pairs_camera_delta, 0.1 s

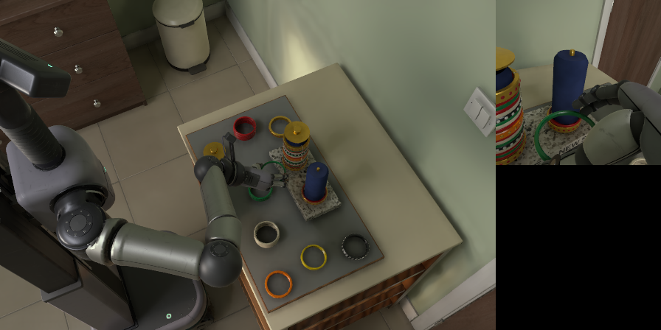R 66 18 1316, 43 -13 89, 84 42 -35, 64, tips 13 0 105, 19 76 106, 5 77 105, -8 35 50. Base. Camera 2117, -5 -47 -88

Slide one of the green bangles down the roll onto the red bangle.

position x=+31 y=-20 z=-48 rotation rx=+0.2 ry=+1.1 rz=+1.1 grip=-15 thumb thumb_x=+0 thumb_y=+2 thumb_z=+0 index index_x=+0 index_y=+1 index_z=+0 middle middle_x=+0 middle_y=-2 middle_z=+0 ring ring_x=+0 ring_y=+0 ring_z=+0 | base forward=+0 left=+0 turn_left=+0.0
